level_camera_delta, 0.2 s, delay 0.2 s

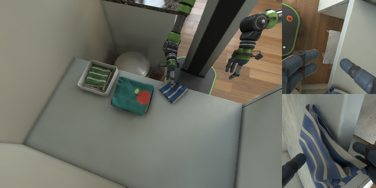R 140 827 389, -2 59 -81, 1 81 59, 71, tips 0 -44 146, 12 44 147, -12 45 147. L 431 698 388, -5 96 -27, -19 -28 -94, 33, tips 0 26 145, 12 -24 146, -12 -25 147. Base. Camera 831, -5 93 37, 100 5 0

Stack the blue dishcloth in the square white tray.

R500494503500500500490t500508499i500494499m500494499 L500500500500500500501t500500500i500500500m500500500 B500500500
